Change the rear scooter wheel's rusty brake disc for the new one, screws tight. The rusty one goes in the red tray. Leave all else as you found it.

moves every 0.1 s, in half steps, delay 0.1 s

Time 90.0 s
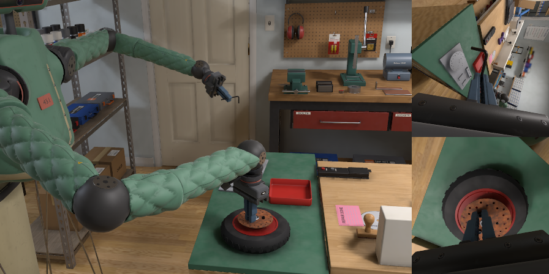C522 R533684539500600500442500582008e445613448 L526641714558548434525413458004e378581792

R498496499501502498507
hold
R497498498500500500500
R497498498500508500500
R497498498500546500500
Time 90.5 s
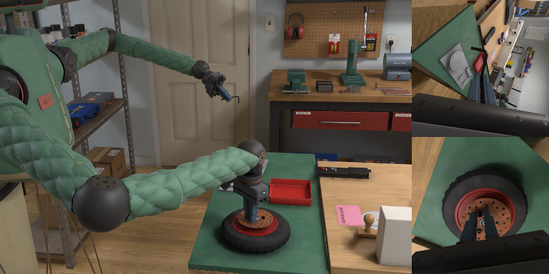C522 R533684539500600500445500583015e444614448 L526641714558548434525413458004e378581792

R497498498500588500500
R497498498500608500500
R498498499500610500500
R498496499500610500500
R497498498500610500500
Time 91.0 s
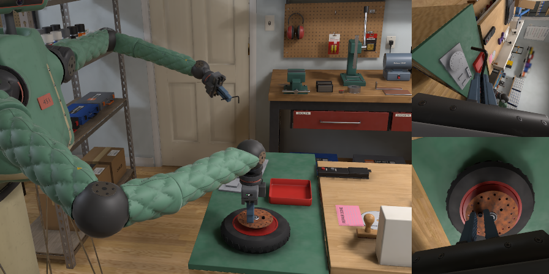C522 R533684539500600500534500594015e443618449 L526641714558548434525413458004e378581792

R498498499501612498500
R498498499501610498500
R497498498500610500500
R498498499500610500500
R498498499500612500500
